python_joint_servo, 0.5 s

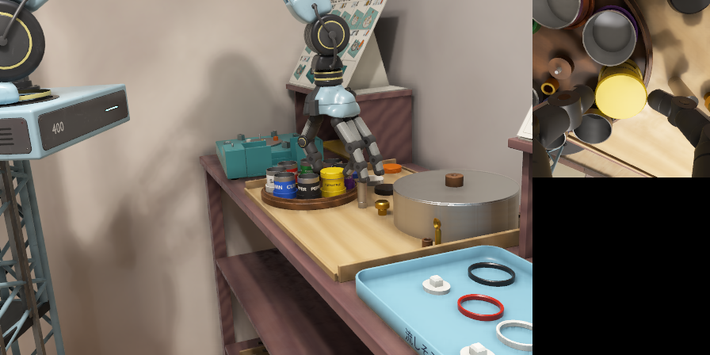R joints -37 41 -10 111 13 29 48, 596 298 89, 0 0 -100, 87 -49 0, 53, tips 0 -39 175, 30 95 176, 0 37 177, -30 95 176. Torso joints 562. Camera 700 -925 402, -20 95 -26, 98 18 -7
arm.servo_j([-0.644, 0.717, -0.169, 1.944, 0.223, 0.498, 0.833])
arm.gripper.move(0.053)
arm.move_thumb(0.000, -0.039, 0.175)
arm.move_index(0.030, 0.095, 0.176)
arm.move_middle(0.000, 0.037, 0.177)
arm.move_ring(-0.030, 0.095, 0.176)
torso.move(0.562)

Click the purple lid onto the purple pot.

arm.servo_j([-0.632, 0.752, -0.173, 1.745, 0.186, 0.658, 0.806])
arm.gripper.move(0.060)
arm.move_thumb(0.000, -0.043, 0.176)
arm.move_index(0.030, 0.117, 0.163)
arm.move_middle(0.000, 0.040, 0.178)
arm.move_ring(-0.030, 0.114, 0.166)
